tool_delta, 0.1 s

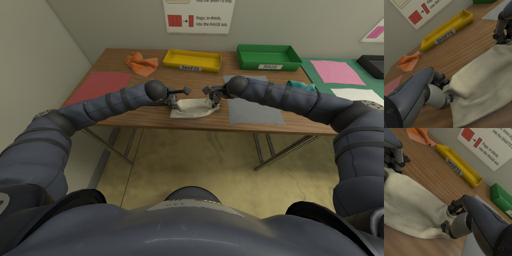R 106 488 451, -9 100 0, -17 -1 99, 23, tips 15 30 124, 21 66 125, 4 69 125, -13 64 122, -27 65 109. L -90 488 439, 8 100 2, 0 2 -100, 12, tips 16 -35 124, 21 -61 125, 4 -63 125, -12 -57 122, -27 -59 109. Base. Head 3 58. Camera 1353, 0 85 53, 100 0 0

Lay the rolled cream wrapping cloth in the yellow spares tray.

R500500501500500500498t500502500i500499500m500499500r500500500l500500500 L500500502501500500501t500501500i500500499m500500500r500500500l500500500 B500500500
